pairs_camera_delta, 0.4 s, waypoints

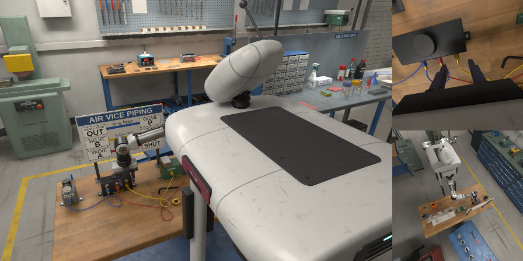R -343 253 1257, -5 83 55, 91 -19 37, 49. Base. Camera 880, 0 -89 -46

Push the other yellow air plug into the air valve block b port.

position x=+13 y=-60 z=-67 rotation rx=-0.4 ry=+0.0 rz=-0.4 grip=+5 | base forward=+0 left=+0 turn_left=+0.0
